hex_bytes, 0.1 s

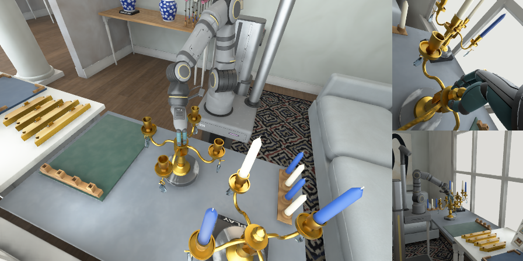R -18 466 433, 1 100 3, 2 3 -100, 20, tips 11 24 104, 21 55 106, 5 58 105. Base. Camera 656, 5 70 71, 100 -7 0

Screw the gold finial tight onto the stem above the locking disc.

8028077FE7FC8169C6EFB800800800800800800800800800800800800
